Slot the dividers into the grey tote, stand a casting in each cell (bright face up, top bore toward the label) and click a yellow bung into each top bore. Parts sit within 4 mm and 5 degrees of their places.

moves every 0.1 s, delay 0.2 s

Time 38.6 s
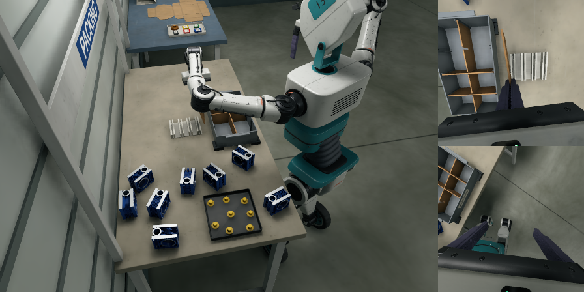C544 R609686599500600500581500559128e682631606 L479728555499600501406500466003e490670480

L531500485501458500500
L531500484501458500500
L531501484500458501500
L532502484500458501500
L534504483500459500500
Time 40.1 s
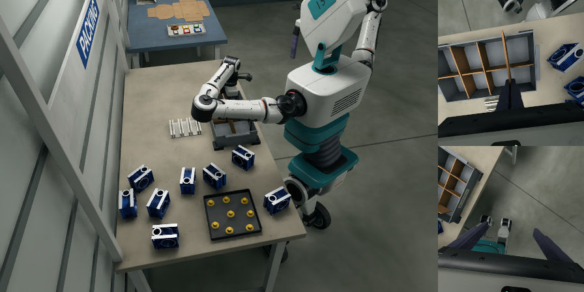C544 R609686599500600500581500559128e682631606 L514732535494600499520500402003e491669466

L500505500
L501506500
L502505500
L502504501
L501503501500500499500
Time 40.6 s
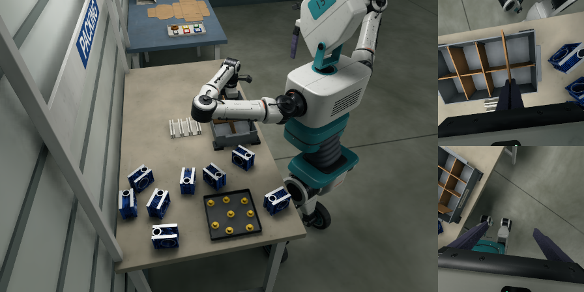C544 R609685599500600500581500559128e682631606 L514734536494600499520500402003e491670466

L500503500500500498500
L499504500501500497500
L499506500501500497500
L499508499500500497500
L498510499500500498500
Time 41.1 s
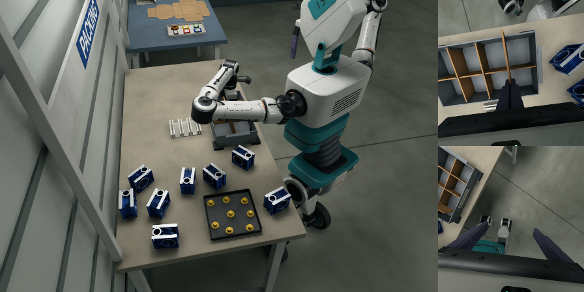C544 R609686599500600500581500559128e682631606 L514736536497600500520500402003e491671466

L498514500
L500519500
L500523500
L500524500
L500522500
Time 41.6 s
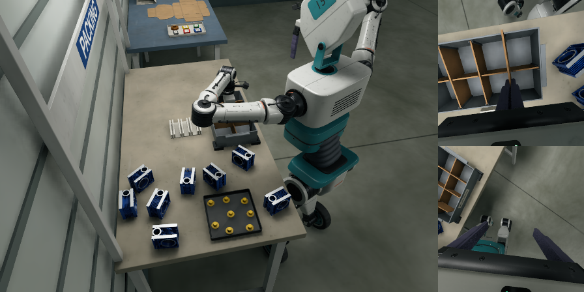C544 R609686599500600500581500559128e682631606 L514746536500600499520499402003e491675465

L500519500
L500513500
L500507500e500498500
L500503500
hold
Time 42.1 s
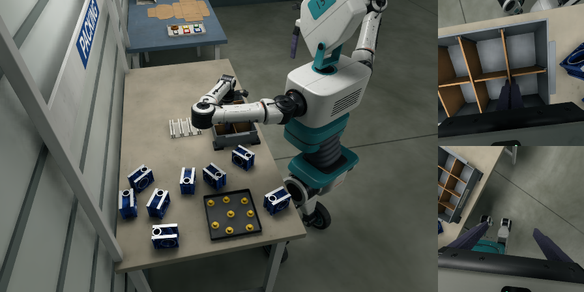C544 R609686599500600500581500559128e682631606 L514754536500600499520499402003e490677465

hold
L500501500500500500523
hold
hold
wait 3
L500498500
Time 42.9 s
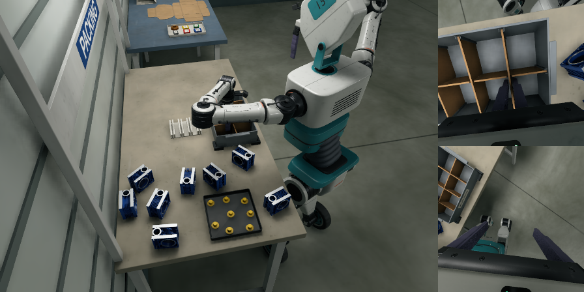C544 R609686599500600500581500559128e682631606 L514755536500600500520500402026e490677465

L500491500
L500481500
L500467500
L499458498500500500540
L492463490500501500540
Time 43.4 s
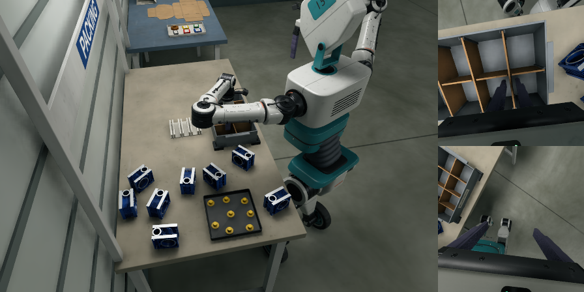C544 R609685599500600500581500559128e682631606 L514749536500600500520500402026e491675464

L483475481499504500540
L472487468499510500540
L464495458500516500531
L461499452500523500500
L461500450499530501500
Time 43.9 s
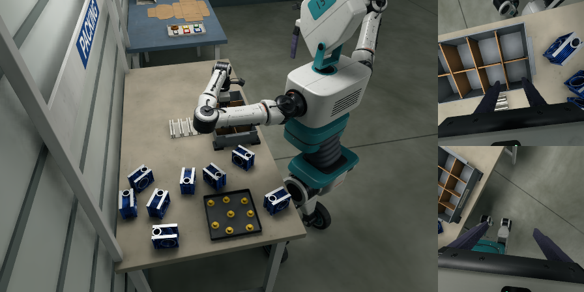C544 R609686599500600500581500559128e682631606 L504734525500600500509500400066e496678448

L461501449499533501500
L462501449499534501500
L463501448499534501500e522517477
L464501447499534501500e520517481
L466501446499534501500e519508483
